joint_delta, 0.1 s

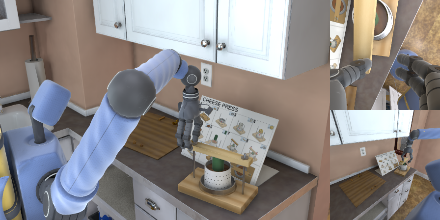R joints 165 34 -134 116 -73 54 -55, 572 -234 1148, 0 1 -100, -85 -52 0, 47, tips 0 -37 178, 15 32 178, -15 33 178. Torso joints 445. Base. Camera -95 -1353 1826, 41 82 -39, 89 -46 -3

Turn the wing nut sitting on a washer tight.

R490505529512491500435496t500504499i500500500m500500500 T501 B500500500
